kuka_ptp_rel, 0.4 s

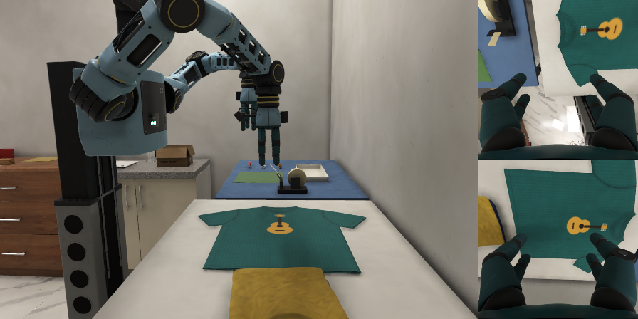R joints 135 12 -134 99 -44 61 143, 448 -54 1020, 0 0 -100, -5 100 0, 92, tips 19 -54 131, 19 54 131, -19 54 131, -19 -54 131. L joints 158 60 -144 124 119 -83 134, 374 259 1083, 0 0 -100, -5 -100 0, 92, tips 19 54 131, 19 -55 131, -19 -55 131, -19 55 131. Torso joints 704. Base. Camera 476 -994 1173, -11 98 -17, 99 11 -3

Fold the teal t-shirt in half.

R: PTP_REL {A1 -6.59, A2 6.86, A3 4.15, A4 -2.93, A5 -8.62, A6 5.04, A7 -12.51}
R: GRIP(60.6)
R: SET_thumb({thumb_x 0.0, thumb_y 11.1, thumb_z 0.3})
R: SET_index({index_x 0.0, index_y -15.3, index_z 0.4})
R: SET_middle({middle_x 0.0, middle_y -15.3, middle_z 0.4})
R: SET_ring({ring_x 0.0, ring_y 15.3, ring_z 0.4})
L: PTP_REL {A1 -14.13, A2 -4.15, A3 10.36, A4 -8.19, A5 -2.98, A6 0.08, A7 -12.26}
L: GRIP(59.5)
L: SET_thumb({thumb_x 0.0, thumb_y -15.7, thumb_z 0.0})
L: SET_index({index_x 0.0, index_y 14.5, index_z 0.1})
L: SET_middle({middle_x 0.0, middle_y 14.6, middle_z 0.1})
L: SET_ring({ring_x 0.0, ring_y -14.6, ring_z 0.1})
